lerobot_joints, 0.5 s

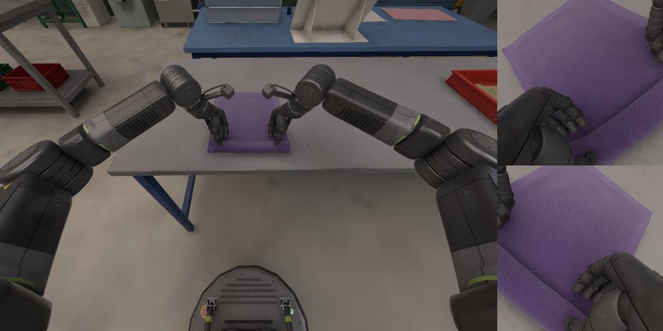R joints 86 32 -76 88 71 -74 48, 572 -88 31, -29 15 -95, 95 19 -26, 30, tips 15 24 125, 21 69 126, 4 70 125, -13 70 122, -28 73 109. L joints 81 31 -67 89 67 -79 47, 570 88 31, -29 -15 -94, -95 19 26, 32, tips 15 -23 124, 21 -70 125, 4 -70 125, -13 -71 121, -28 -73 109. Torso joints 192. Base. Head 0 46. Camera 149 0 464, 58 0 -81, 0 -100 0
{"right_j1.pos": 86.4, "right_j2.pos": 32.4, "right_j3.pos": -75.9, "right_j4.pos": 88.1, "right_j5.pos": 71.3, "right_j6.pos": -73.8, "right_j7.pos": 48.2, "right_grip.pos": 32, "right_thumb_x.pos": 14.7, "right_thumb_y.pos": 24.2, "right_thumb_z.pos": 124.7, "right_index_x.pos": 20.9, "right_index_y.pos": 69.4, "right_index_z.pos": 125.6, "right_middle_x.pos": 3.8, "right_middle_y.pos": 69.6, "right_middle_z.pos": 125.4, "right_ring_x.pos": -12.7, "right_ring_y.pos": 70.3, "right_ring_z.pos": 121.5, "right_little_x.pos": -27.9, "right_little_y.pos": 72.6, "right_little_z.pos": 109.3, "left_j1.pos": 80.7, "left_j2.pos": 31.2, "left_j3.pos": -67.4, "left_j4.pos": 88.6, "left_j5.pos": 66.6, "left_j6.pos": -78.8, "left_j7.pos": 46.7, "left_grip.pos": 33, "left_thumb_x.pos": 14.8, "left_thumb_y.pos": -23.4, "left_thumb_z.pos": 124.1, "left_index_x.pos": 21.2, "left_index_y.pos": -70.2, "left_index_z.pos": 125.0, "left_middle_x.pos": 4.1, "left_middle_y.pos": -70.3, "left_middle_z.pos": 125.1, "left_ring_x.pos": -12.8, "left_ring_y.pos": -71.0, "left_ring_z.pos": 121.4, "left_little_x.pos": -28.0, "left_little_y.pos": -72.8, "left_little_z.pos": 109.5, "t1.pos": 191.6, "forward.pos": 0.0, "left.pos": 0.0, "turn_left.pos": 0.0, "pan.pos": -0.1, "tilt.pos": 45.8}

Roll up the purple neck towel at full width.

{"right_j1.pos": 84.9, "right_j2.pos": 36.3, "right_j3.pos": -76.6, "right_j4.pos": 97.8, "right_j5.pos": 59.4, "right_j6.pos": -68.5, "right_j7.pos": 54.8, "right_grip.pos": 44, "right_thumb_x.pos": 14.7, "right_thumb_y.pos": 18.3, "right_thumb_z.pos": 124.7, "right_index_x.pos": 21.0, "right_index_y.pos": 75.4, "right_index_z.pos": 125.6, "right_middle_x.pos": 3.8, "right_middle_y.pos": 75.6, "right_middle_z.pos": 125.5, "right_ring_x.pos": -12.7, "right_ring_y.pos": 76.3, "right_ring_z.pos": 121.6, "right_little_x.pos": -27.9, "right_little_y.pos": 78.3, "right_little_z.pos": 109.3, "left_j1.pos": 78.7, "left_j2.pos": 35.1, "left_j3.pos": -68.3, "left_j4.pos": 98.4, "left_j5.pos": 55.6, "left_j6.pos": -73.0, "left_j7.pos": 52.2, "left_grip.pos": 44, "left_thumb_x.pos": 14.7, "left_thumb_y.pos": -18.0, "left_thumb_z.pos": 124.1, "left_index_x.pos": 21.2, "left_index_y.pos": -75.5, "left_index_z.pos": 125.1, "left_middle_x.pos": 4.1, "left_middle_y.pos": -75.3, "left_middle_z.pos": 125.2, "left_ring_x.pos": -12.8, "left_ring_y.pos": -75.5, "left_ring_z.pos": 121.4, "left_little_x.pos": -28.0, "left_little_y.pos": -78.3, "left_little_z.pos": 109.5, "t1.pos": 191.6, "forward.pos": -0.2, "left.pos": 0.0, "turn_left.pos": 0.0, "pan.pos": -0.1, "tilt.pos": 45.7}
